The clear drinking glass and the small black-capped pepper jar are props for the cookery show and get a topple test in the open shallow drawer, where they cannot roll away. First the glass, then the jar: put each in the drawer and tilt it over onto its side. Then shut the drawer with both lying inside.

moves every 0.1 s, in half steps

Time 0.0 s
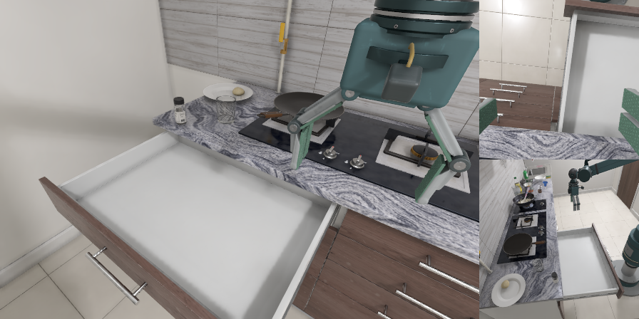C536 R546559322500600500413500549164e414439241

R500500500500500500460
R499498511499502502460
R494494524499508504460
R490490550498514509500
R485486576495520514460
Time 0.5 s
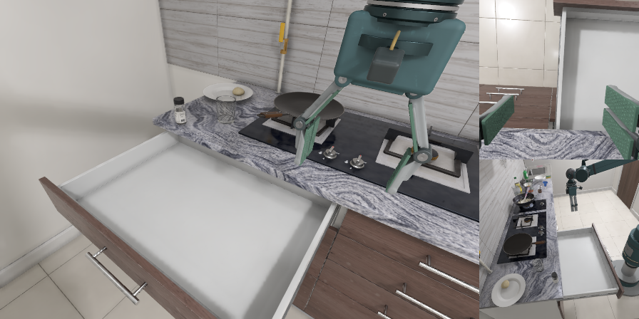C536 R544557330495600498417497556124e417439243

R480486598494524518500
R478484605496526517500
R478486607496526517500
R477490609497526519500
R477492609497528519500
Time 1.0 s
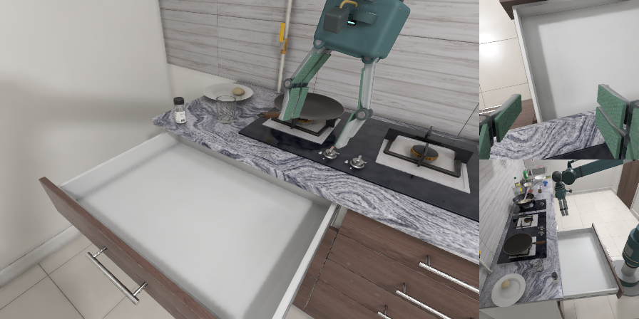C536 R539554356481598495432490573109e432444259

R476494607499528519500
R479496609499526519500
R479498609499526519500
R477504609499526519500
R476506607499528519500
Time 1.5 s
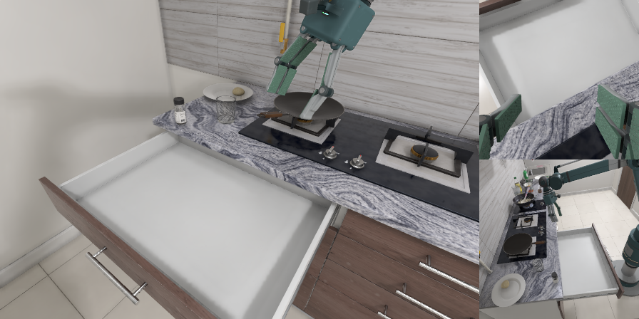C536 R532553386465593497455486588109e445454277

R477508609499528519500
R477510609498528517500
R476514607498528517500
R474516608499528519500
R476518607499528519500
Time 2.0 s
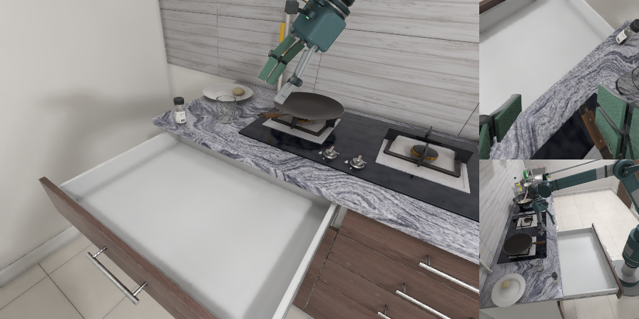C536 R525556418449586504484486598109e456466295

R474522608499528519500
R474528606499528519500
R475532604499528519500
R473536602499528519500
R472540598498528517500
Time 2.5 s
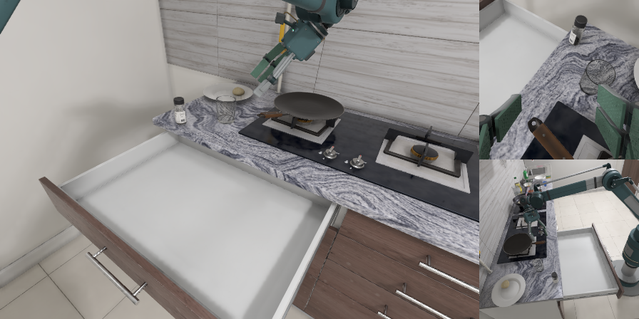C536 R519564444439578512507490599109e463481311

R471548594498530517500
R468556591500530516500
R471562578500528516500
R474562558498528517500
R480552536498526515500
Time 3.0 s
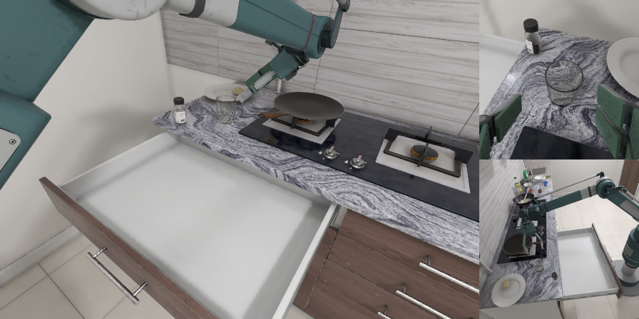C536 R510580467432568527535499594109e466492322

R484536519499518511500
R494520508502510506500
hold
hold
R500502500
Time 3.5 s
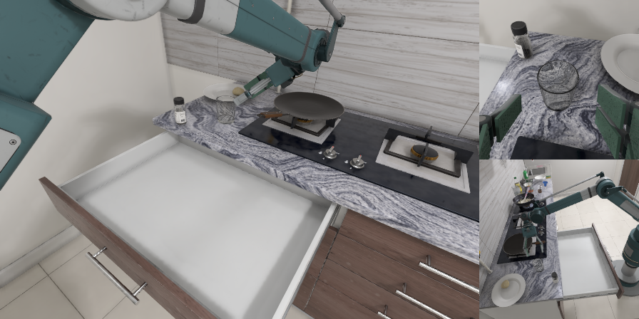C536 R508584469431565531541500591109e466492322

R500502500
R495506503
R486514508
R471528514
R461538516
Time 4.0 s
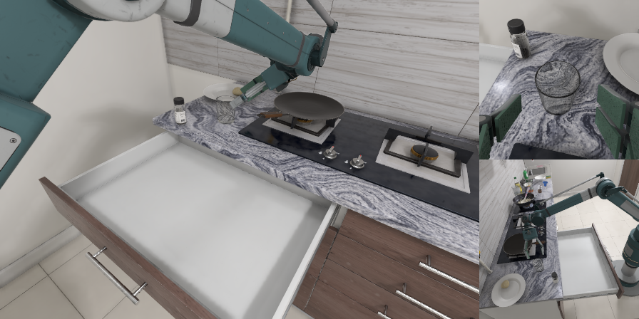C536 R504589471431565531541500591109e465493323

R455544518
R455544518
R457540519
R465534515
R476524510
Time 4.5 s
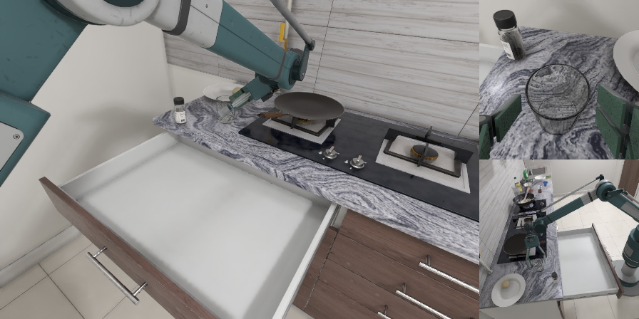C536 R493599476431565531541500591109e462494327

R483514506
R490508503
hold
R500500500
R500498500500500500460
R500500500500500500460
R500500500500500500460
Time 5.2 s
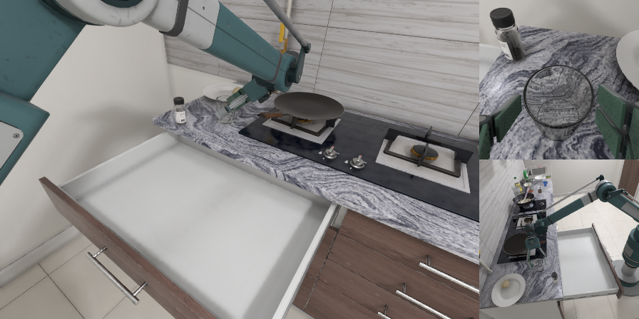C536 R491601476431565531541500591109e461495328

hold
R500500500500500500460
R500500500500500500460
R500500500500500500490
R500500500500500500490
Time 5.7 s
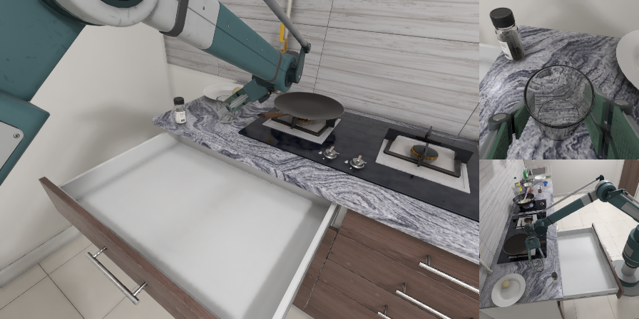C536 R491601476431565531541500591075e461495328

R500496500500500500490
R500484500
R500470500
R500460500
R500458500
